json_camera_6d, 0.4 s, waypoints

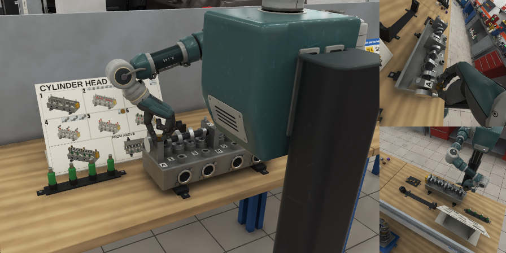R -88 28 1055, -4 91 41, 97 -7 24, 9, tips 12 34 123, 23 59 124, 6 56 124, -10 40 59, -21 40 54. Base. Camera 640, 3 -91 -42
{"arm": {"position": [-0.088, 0.028, 1.055], "rotation": [-0.244, -0.407, 0.880, 0.969, -0.069, 0.237], "gripper": 0.009, "thumb": [0.012, 0.034, 0.123], "index": [0.023, 0.059, 0.124], "middle": [0.006, 0.056, 0.124], "ring": [-0.010, 0.040, 0.059], "little": [-0.021, 0.040, 0.054]}, "base": [0.000, 0.000, 0.000]}

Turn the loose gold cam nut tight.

{"arm": {"position": [-0.088, 0.026, 1.058], "rotation": [0.598, -0.310, 0.739, 0.801, 0.274, -0.533], "gripper": 0.000, "thumb": [0.017, 0.045, 0.120], "index": [0.023, 0.056, 0.123], "middle": [0.006, 0.053, 0.123], "ring": [-0.010, 0.041, 0.058], "little": [-0.021, 0.040, 0.052]}, "base": [0.000, 0.000, 0.000]}
